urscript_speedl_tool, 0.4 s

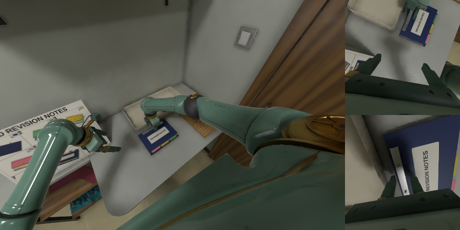R -126 646 440, 0 100 0, 62 0 -79, 36. L -292 495 255, 27 90 34, 75 2 -66, 110. Base. Head -31 50. Camera 681, 0 77 64, 100 0 0

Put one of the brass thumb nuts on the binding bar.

speedl(in_tool([0.017, 0.008, -0.065, 0.00, 0.00, 0.00]), a=5) # right
rq_move(176) # right
speedl(in_tool([0.000, 0.000, 0.000, 0.00, 0.00, 0.00]), a=5) # left
rq_move(0) # left
set_base([0.000, 0.000, 0.000])
set_head([0.00, 0.00])
